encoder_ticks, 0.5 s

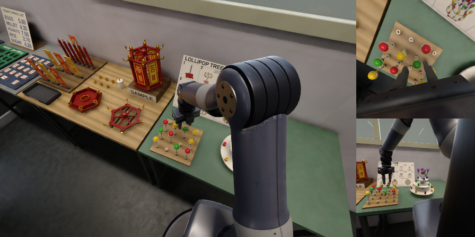R joints -43 44 83 0 49 -5, 422 345 130, 5 6 -100, 75 -66 0, 41. Torso joints 539. Base. Camera 8 186 757, 55 26 -80, 42 -91 0
1553,2545,2993,2053,2601,1988,41,539,0,0,2048

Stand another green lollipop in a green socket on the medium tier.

1554,2576,3006,2053,2557,1986,41,539,0,0,2048
